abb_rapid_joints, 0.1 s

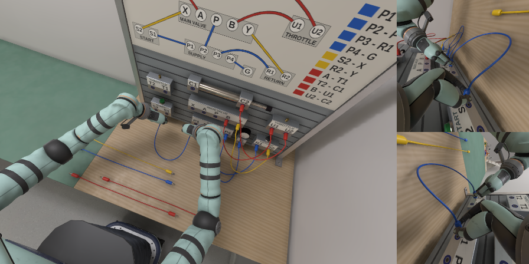R joints 58 29 -9 83 84 -95 -42, 663 -160 108, 55 -7 -83, 7 100 -4, 2, tips 12 29 104, 14 50 105, 5 38 53. L joints 70 15 -25 74 70 -85 -30, 662 -14 110, 54 8 -84, -7 100 5, 1, tips 12 -31 104, 13 -52 105, 6 -38 53. Torso joints 182. Base. Camera 262 -249 809, 50 8 -86, 33 -94 11
T_ROB_R: MoveAbsJ [58.2,29.0,-9.1,83.0,84.4,-94.7,-42.0], vmax, fine, tool0;
T_ROB_R: g_MoveTo 2.0;
T_ROB_R: Set_thumb [12.3,29.3,104.2];
T_ROB_R: Set_index [13.6,49.9,105.2];
T_ROB_R: Set_middle [5.4,37.8,52.8];
T_ROB_L: MoveAbsJ [70.5,15.4,-25.2,73.8,69.9,-84.8,-29.7], vmax, fine, tool0;
T_ROB_L: g_MoveTo 1.5;
T_ROB_L: Set_thumb [11.6,-30.8,104.0];
T_ROB_L: Set_index [13.0,-51.7,104.8];
T_ROB_L: Set_middle [5.6,-38.1,52.6];
Set_torso [182.0];
Set_base [0.0,0.0,0.0];

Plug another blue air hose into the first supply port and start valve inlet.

T_ROB_R: MoveAbsJ [57.1,28.1,-8.7,79.8,85.0,-92.1,-50.6], vmax, fine, tool0;
T_ROB_R: g_MoveTo 0.0;
T_ROB_R: Set_thumb [14.3,42.8,99.8];
T_ROB_R: Set_index [15.3,37.6,100.5];
T_ROB_R: Set_middle [5.4,37.3,52.9];
T_ROB_L: MoveAbsJ [68.8,14.9,-25.4,71.2,69.8,-79.5,-38.5], vmax, fine, tool0;
T_ROB_L: g_MoveTo 0.0;
T_ROB_L: Set_thumb [13.4,-42.1,99.9];
T_ROB_L: Set_index [14.7,-39.7,100.8];
T_ROB_L: Set_middle [5.5,-37.7,52.7];
Set_base [0.0,0.2,0.0];
